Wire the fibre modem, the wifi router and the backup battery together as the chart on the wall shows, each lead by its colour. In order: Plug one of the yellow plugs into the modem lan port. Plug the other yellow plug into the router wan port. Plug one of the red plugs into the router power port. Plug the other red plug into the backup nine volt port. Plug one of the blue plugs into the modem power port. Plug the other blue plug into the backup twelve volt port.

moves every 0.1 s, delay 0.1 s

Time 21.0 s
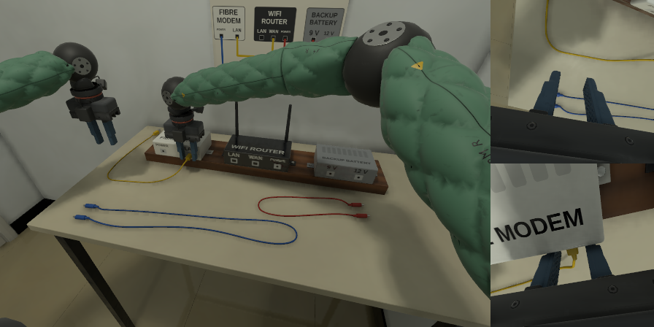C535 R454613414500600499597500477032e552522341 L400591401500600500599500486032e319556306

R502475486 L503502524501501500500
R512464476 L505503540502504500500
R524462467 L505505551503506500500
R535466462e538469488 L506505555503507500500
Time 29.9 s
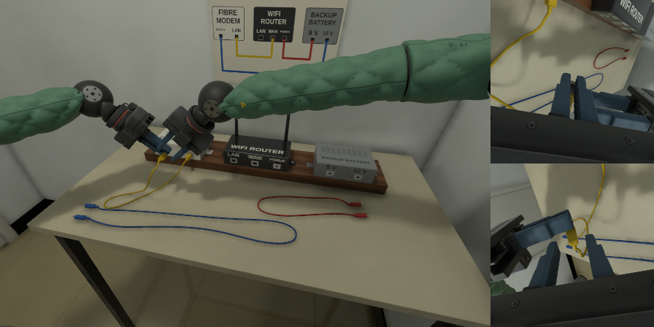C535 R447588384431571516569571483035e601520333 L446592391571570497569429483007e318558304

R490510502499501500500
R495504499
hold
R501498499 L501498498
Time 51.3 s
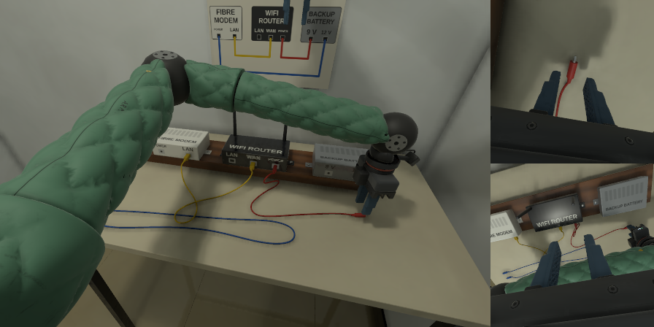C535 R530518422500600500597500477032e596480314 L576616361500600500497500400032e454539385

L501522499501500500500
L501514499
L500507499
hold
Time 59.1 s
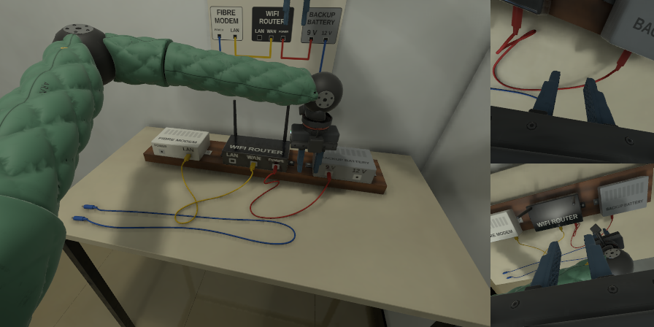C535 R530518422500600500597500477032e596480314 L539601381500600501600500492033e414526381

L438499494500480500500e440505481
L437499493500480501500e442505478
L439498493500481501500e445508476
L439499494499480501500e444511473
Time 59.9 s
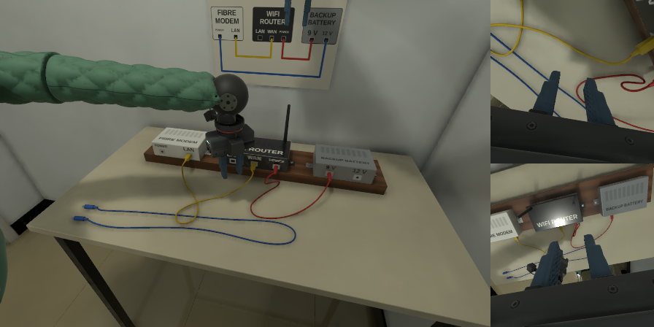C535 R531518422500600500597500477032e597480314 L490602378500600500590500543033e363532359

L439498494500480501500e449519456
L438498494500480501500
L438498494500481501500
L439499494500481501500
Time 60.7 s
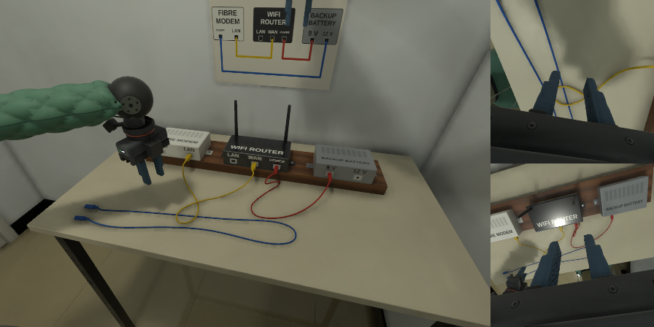C535 R532518422500600500597500477032e598481314 L436602374500600500550500587033e324551317

L440498494500481501500
L439499495499481501500e485526452
L439505495500483501500e487528451
L444513495500487501500e490524455
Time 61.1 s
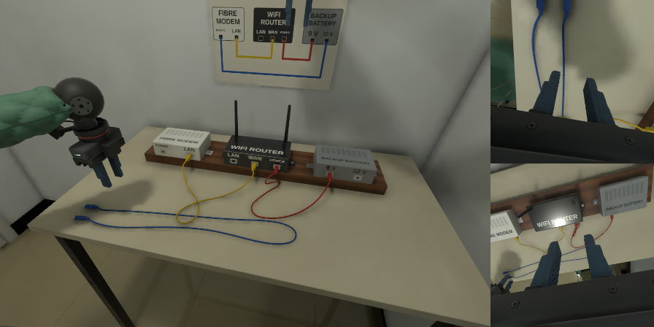C535 R532518422500600500597500477032e598481315 L413602373500600500527500596033e314563292

L460522496500492501500e494514468
L475529497500495501500e497509480
L490528498
L497521499
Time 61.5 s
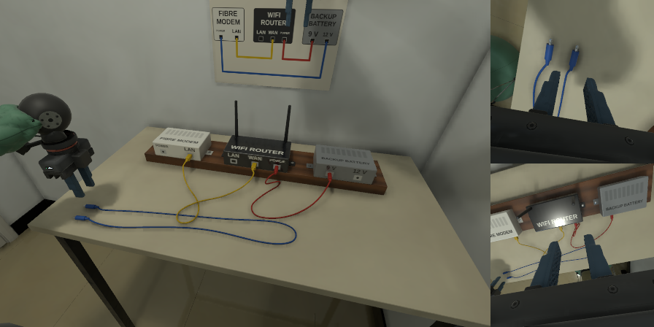C535 R532518423500600500597500477032e599481315 L392611371500600500509500600033e311571276

L500511499
L501502499
hold
hold
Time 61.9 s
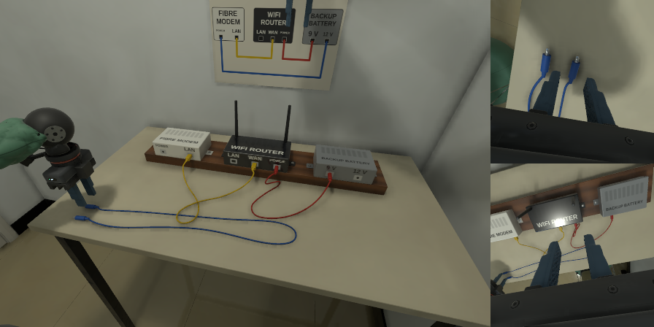C535 R532519423500600500597500477032e599481315 L391617371500600499509501600033e310571275

hold
hold
hold
L501498499
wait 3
L500509500500501499500
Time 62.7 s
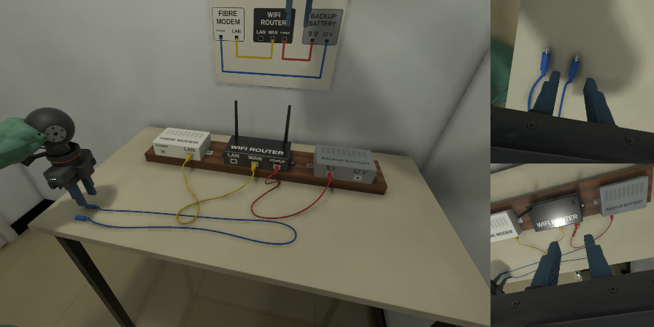C535 R532519423500600500597500477032e599481315 L391617371499600500509500600033e310571275

L499519500500502499500
L499520499
L500514499
L500507499
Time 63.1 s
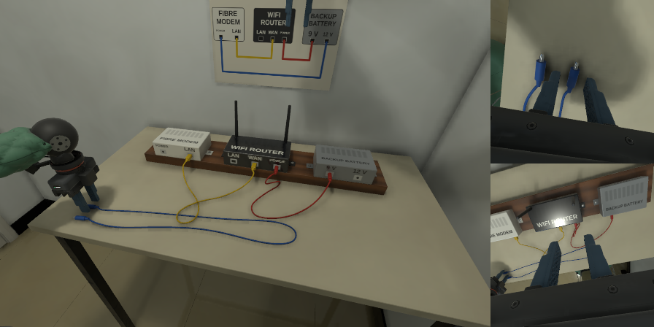C535 R532519423500600500597500477032e599481315 L391624372500600499511501599033e310571274

hold
hold
L501498498501500500468
hold
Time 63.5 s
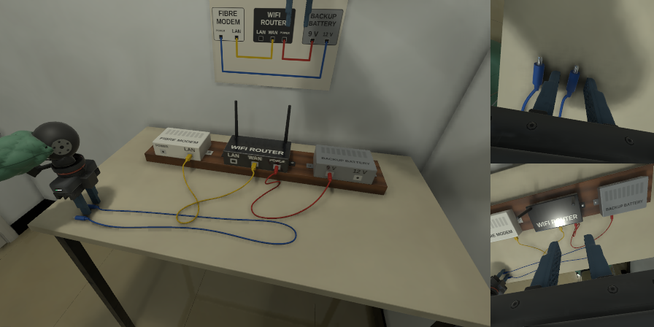C535 R532519423500600500597500477032e599481315 L390626372500600500511500599033e310571274

hold
hold
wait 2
L500485499e502500507
L501471500500503501500e501501508
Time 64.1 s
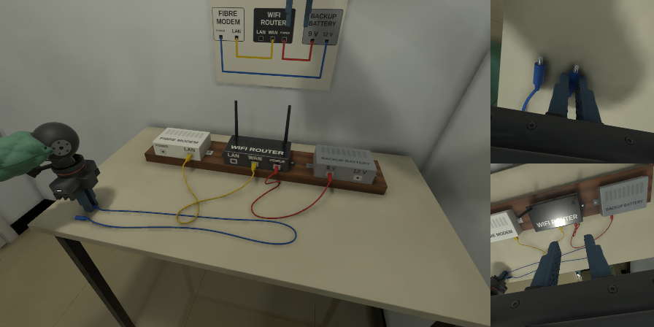C535 R532519423500600500597500477032e599481315 L391626371500600500511500599011e310571274

L504458503500513500500e503499515
L509454507500524500500e503492522
L516459514500532500500e505484533
L523469521500536501500e507480542
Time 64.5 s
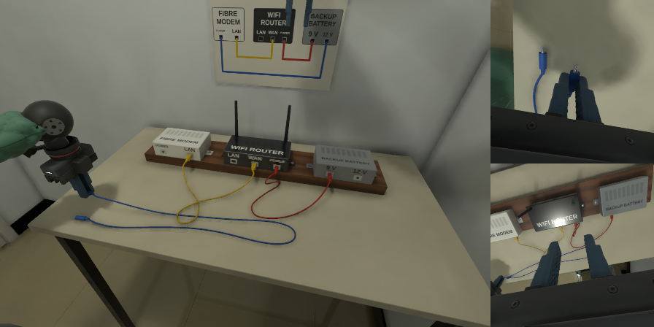C535 R532518423500600500597500477032e599481315 L392611373500600500529500596011e311571278

L529481527499538501500e510477549
L532490529500537500500e513476550
L533496530500537500500
L534499530500538500500
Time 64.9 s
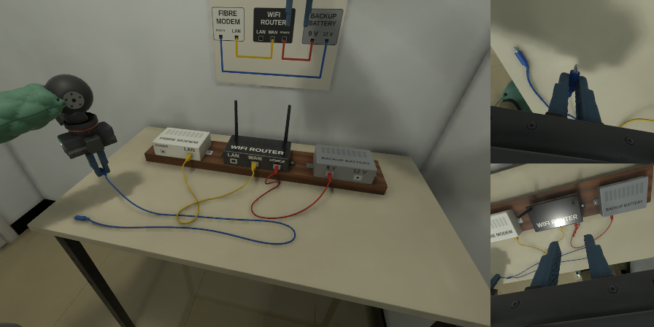C535 R532518423500600500597500477032e598481315 L403602384500600500573501568011e315562295

L532500530500537499500
L532502532501538499500
L530506533501537500500e523479543
L528509533501536500500
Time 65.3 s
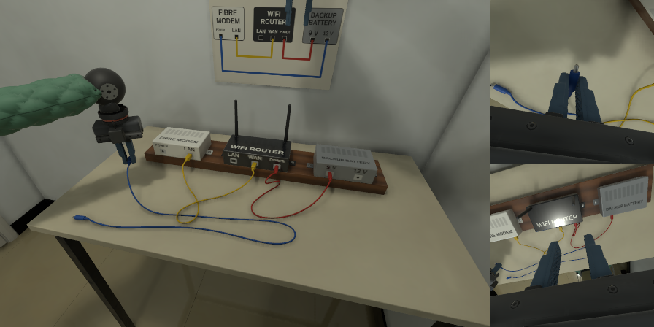C535 R532518422500600500597500477032e598481314 L416603397500600499598500520011e322553313

L522513533501528500500
L515517528500517500500
L509516523500509500500
L505512516
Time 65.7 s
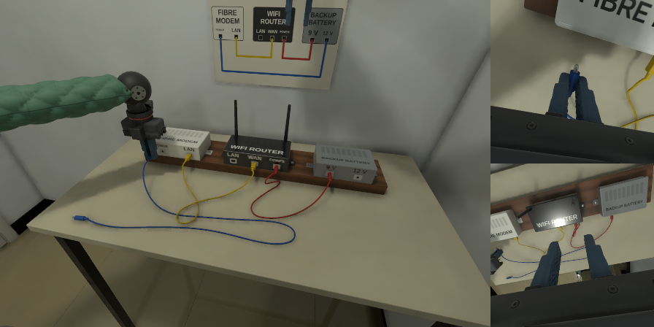C535 R532518422500600500597500477032e598481314 L426609410500600499598500479011e331547328

L502506508
hold
hold
hold
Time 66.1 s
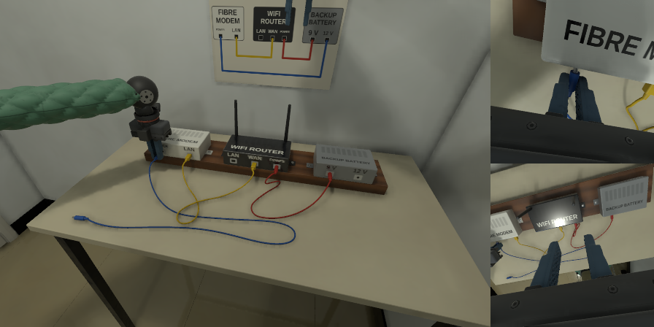C535 R532518422500600500597500477032e598480314 L427613415500600499597500476011e333547331

hold
L501499499
hold
hold
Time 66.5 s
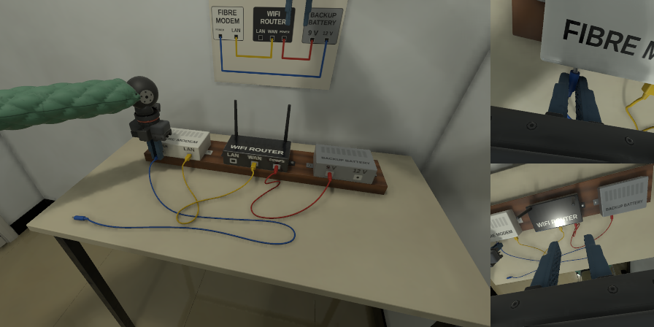C535 R532518422500600500597500477032e598481314 L427613415500600499597500477011e333547331

L500498498
hold
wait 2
L501498500
L501499502
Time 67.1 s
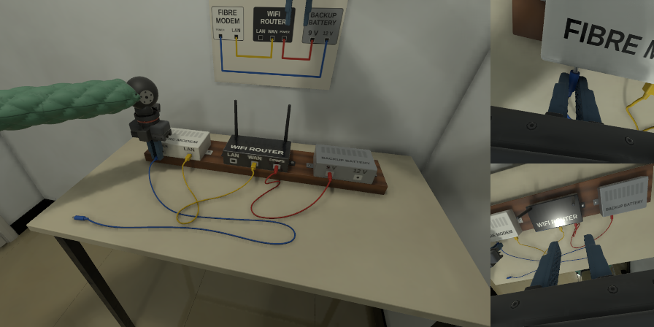C535 R532518422500600500597500477032e598481314 L427613415500600499597500477011e333547331

L502499503
L502498504
L501497504
L501498503
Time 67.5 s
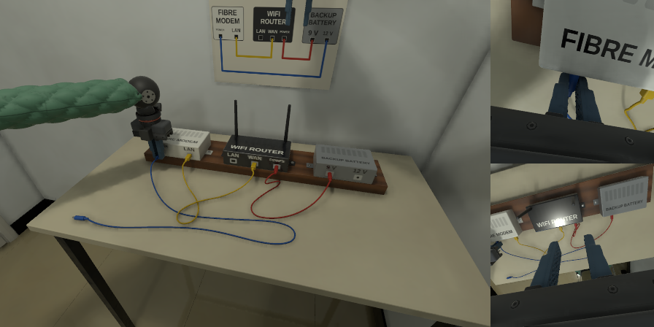C535 R532518422500600500597500477032e598481314 L428613417500600499597500477011e334547332

L501498503
L502499504
L502499505
L503499505
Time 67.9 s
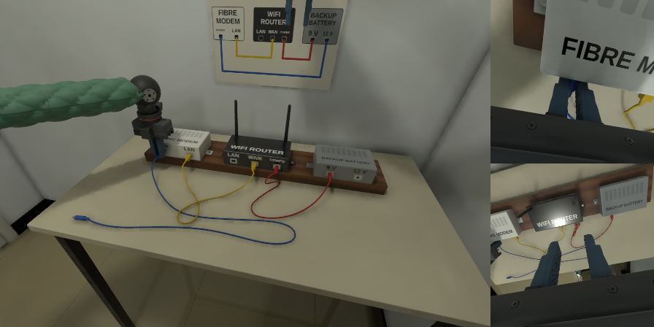C535 R532518422500600500597500477032e598481314 L428613418500600499597500477011e335547334

L503499506
L503499507
L503499507502500499500
L503499506
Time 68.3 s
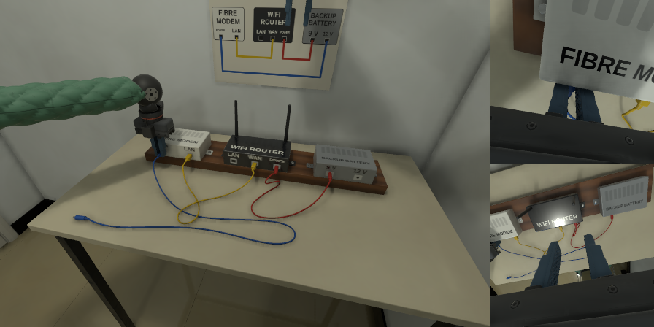C535 R532518423500600500597500477032e598481315 L428613420499600498597500477011e336546335

L501498499501500500500
hold
hold
hold
